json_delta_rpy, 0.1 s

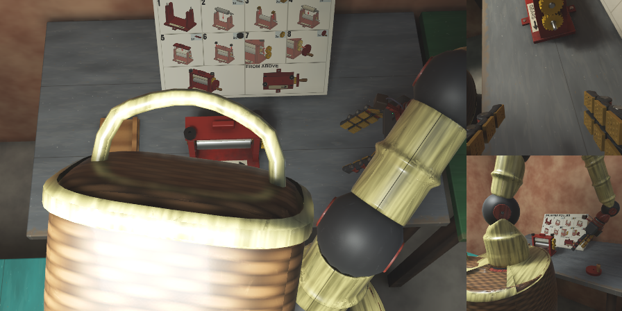R 382 -237 119, 11 57 -81, 92 -36 -13, 100. Base. Camera -95 162 1414, 37 -10 -92, -25 -97 0

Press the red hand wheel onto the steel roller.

{"arm": {"position": {"x": -7.6, "y": -10.3, "z": 0.6}, "rotation": {"roll": -3.9, "pitch": 1.2, "yaw": -0.9}}}
